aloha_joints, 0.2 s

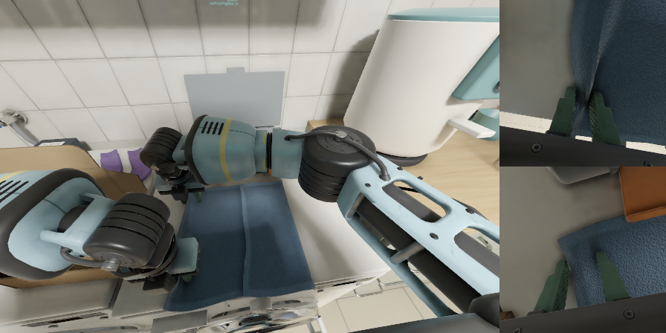R joints 120 -10 -95 66 -96 83 -103, 527 128 16, 16 0 -99, 0 -100 0, 34. L joints 122 38 -98 138 -94 83 -80, 326 125 15, 0 -1 -100, 0 -100 1, 19. Torso joints 369. Base. Head -7 43. Camera 209 -10 426, 73 -9 -68, -12 -99 0
[2.135, 0.658, -1.719, 2.405, -1.634, 1.454, -1.391, 0.17, 2.091, -0.182, -1.667, 1.150, -1.684, 1.444, -1.791, 0.31, 0.369, 0.000, 0.000, 0.000, -0.117, 0.750]

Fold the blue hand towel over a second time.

[2.131, 0.649, -1.723, 2.395, -1.632, 1.458, -1.391, 0.09, 2.087, -0.174, -1.671, 1.157, -1.688, 1.439, -1.790, 0.21, 0.368, 0.000, 0.000, 0.000, -0.119, 0.749]
